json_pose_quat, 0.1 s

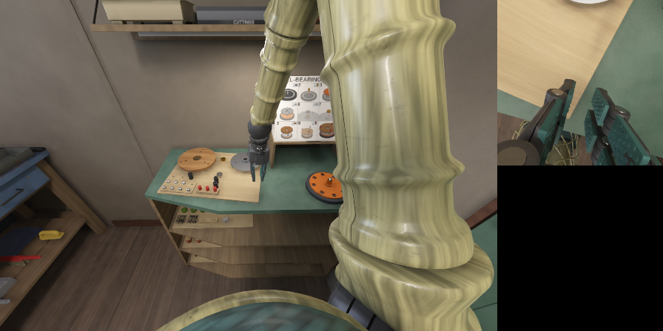R 610 -336 103, 0 0 -100, -42 -91 0, 24. Camera 126 -40 614, 69 -36 -63, -46 -89 0
{"arm": {"position": [0.610, -0.336, 0.103], "rotation": [0.001, 0.977, -0.214, -0.002], "gripper": 0.024}}

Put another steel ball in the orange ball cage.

{"arm": {"position": [0.634, -0.287, 0.103], "rotation": [-0.003, 0.977, -0.214, 0.000]}}
